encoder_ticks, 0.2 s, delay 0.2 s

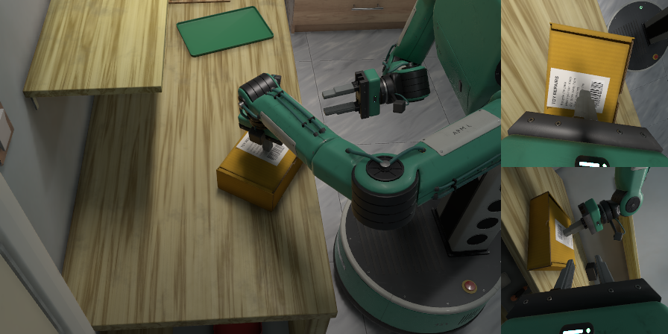R joints 5 9 -66 134 -58 -78 -34, 420 15 162, 98 8 -15, 16 -12 98, 40. L joints 89 30 -102 95 99 -72 -62, 571 75 89, -12 -17 -98, -82 57 0, 0. Torso joints 602. Base. Camera 686 908 1048, -6 -63 -78, -100 8 0
2109,2147,1301,3567,1384,1162,1662,40,3062,2386,890,3130,3175,1229,1340,0,602,0,0,2048

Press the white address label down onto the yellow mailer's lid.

2108,2147,1301,3567,1381,1162,1663,40,3073,2435,871,3207,3164,1244,1366,0,602,0,0,2048
